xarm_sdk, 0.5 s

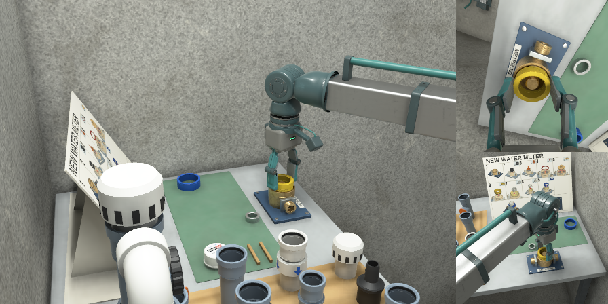R 534 -551 70, 0 0 -100, 92 40 0, 51. Camera 924 369 594, -25 -87 -42, -96 28 -1
arm.set_servo_cartesian([533.8, -550.7, 69.9, -180.0, -0.1, 113.5])
arm.set_gripper_position(450)

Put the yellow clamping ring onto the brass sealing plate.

arm.set_servo_cartesian([533.9, -550.7, 68.9, -180.0, -0.1, 47.1])
arm.set_gripper_position(412)
